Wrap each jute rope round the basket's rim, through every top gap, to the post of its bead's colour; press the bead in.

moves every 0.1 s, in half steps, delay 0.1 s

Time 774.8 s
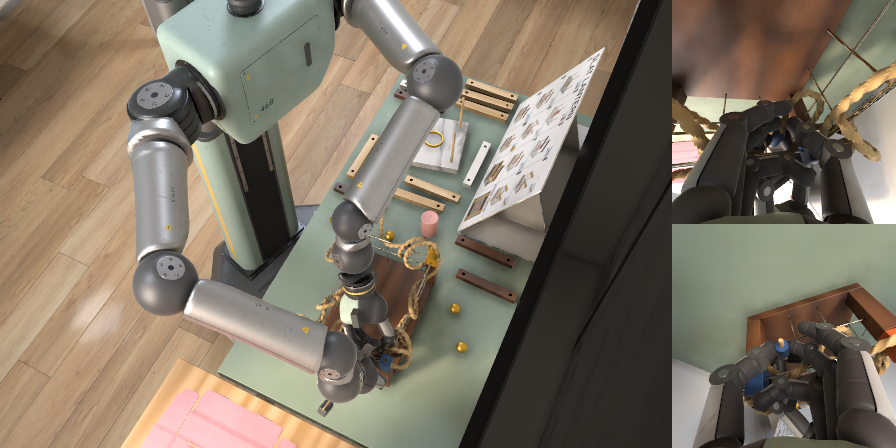C558 R491839377514589543419486556011t500483645i523524647m500512646r477479597e418743376 L496840385513587453595475481004t500512646i523499642m500490646r477522597e526740470

Li500485504
Li500485504
Li500489502
hold
Lt500502501
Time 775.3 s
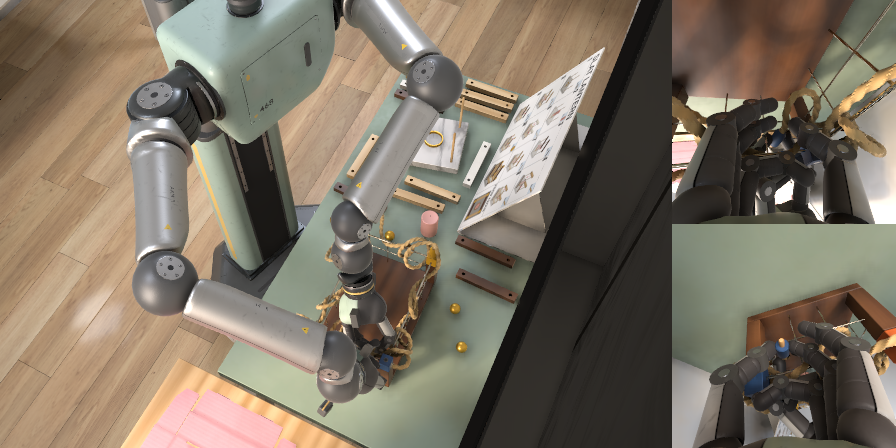C558 R491839377514589543419486556011t500483645i523524647m500512647r477479597e417743376 L495840385513587453595475481013t500514644i523483646m500484646r477522597e526740470

hold
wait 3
R495498495 L502486509
R489498489 L502472517
R487494486498498499500 L500464523499504502500
R487492486496496499500 L499458527501506502500
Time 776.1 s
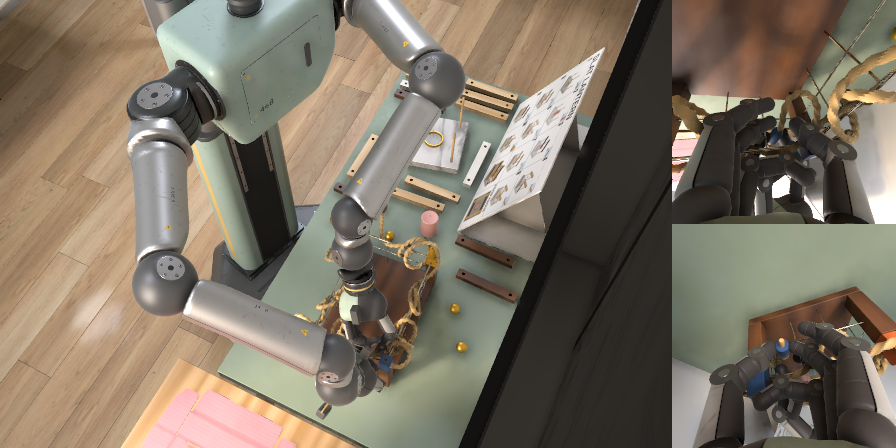C558 R490839375514589543419486556011t500483645i523524647m500512647r477479597e417742376 L496838386513587453595475481014t500515645i523481647m500484647r477522597e527738471

R487492486493492496500 L500450531502510507500e530462525
R487492488491490495500 L499442533504514509500
R488490491489488495500 L499440535504516509500
R489486489488488497500 L498442537503516511500
R491478487487490503500 L499442543505518512500
